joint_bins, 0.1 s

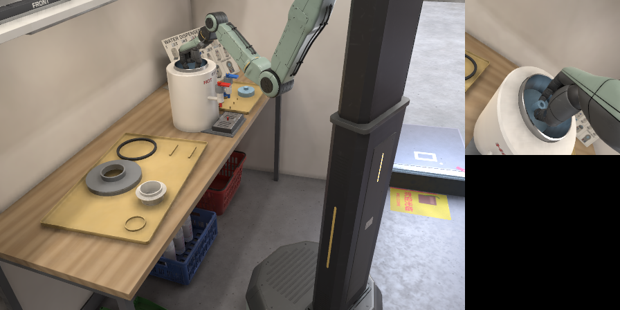R joints 2 19 104 7 -81 -16, 691 19 1044, 10 -7 -99, 97 25 8, 8, tips 20 37 148, 21 74 150, 8 54 76, -13 52 67. Torso joints 771. Base. Camera -609 1018 1683, 61 -57 -55, -70 -71 -4

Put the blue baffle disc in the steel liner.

128 128 129 128 127 128 18 128 128 128 128 128 128 128 128 128 128 128 128 128 128 128 128
